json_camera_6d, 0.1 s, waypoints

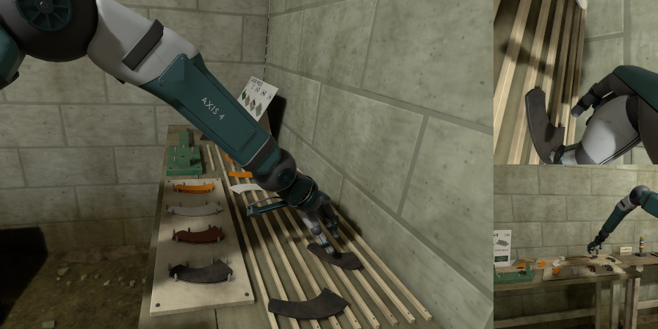R 179 158 626, 46 88 10, 43 -33 84, 28, tips 15 17 125, 15 77 125, 6 43 74. Base. Camera 425, 5 -92 -38
{"arm": {"position": [0.179, 0.158, 0.626], "rotation": [-0.772, 0.344, 0.535, 0.435, -0.329, 0.838], "gripper": 0.028, "thumb": [0.015, 0.017, 0.125], "index": [0.015, 0.077, 0.125], "middle": [0.006, 0.043, 0.074]}, "base": [0.000, 0.000, 0.000]}

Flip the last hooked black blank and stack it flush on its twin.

{"arm": {"position": [0.179, 0.158, 0.626], "rotation": [-0.768, 0.345, 0.540, 0.442, -0.324, 0.836], "gripper": 0.028, "thumb": [0.016, 0.017, 0.125], "index": [0.015, 0.077, 0.125], "middle": [0.006, 0.044, 0.074]}, "base": [-0.009, 0.000, 0.000]}
